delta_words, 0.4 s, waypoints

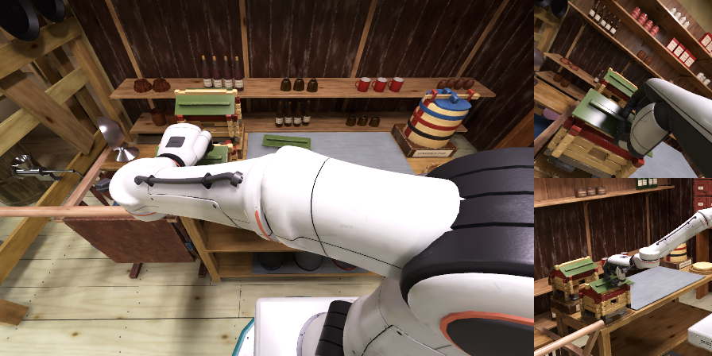R -215 440 474, 0 87 50, 2 -50 87, 0, tips 25 52 154, 26 80 156, 9 64 89, -14 60 80, -31 59 73. Base. Camera 634, 0 74 67, 100 0 0

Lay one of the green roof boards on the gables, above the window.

R down 5 tipaway 0t501507497i501493497m500500500r499500500l501500500 B500500500
